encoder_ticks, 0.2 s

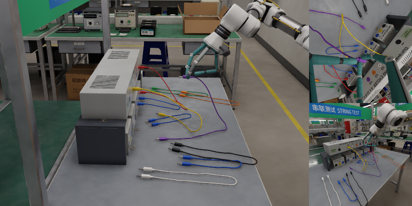R joints 130 52 -105 129 75 -75 76, 654 -155 1013, 57 4 -82, 82 6 58, 12, tips 0 -16 168, 10 3 197, -11 3 196. Torso joints 223. Base. Camera 736 1152 1460, 4 -92 -40, -100 -4 0
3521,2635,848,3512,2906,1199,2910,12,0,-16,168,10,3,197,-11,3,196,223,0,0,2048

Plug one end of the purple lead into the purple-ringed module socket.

3531,2713,850,3536,2912,1183,2863,0,0,-16,168,-1,1,193,0,0,193,223,0,0,2048
